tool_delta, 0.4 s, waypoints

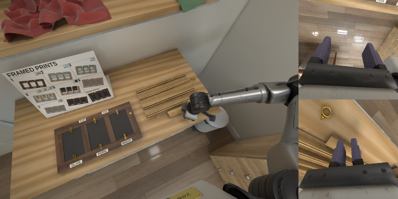R 216 633 191, 0 100 0, -31 0 -95, 16. L -411 286 -145, 1 100 0, 94 -1 34, 73. Base. Head -20 66. Camera 1521, 0 91 41, 100 0 0

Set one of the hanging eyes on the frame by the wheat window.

R528459499500500579500 L503437588501500500447 B500501500
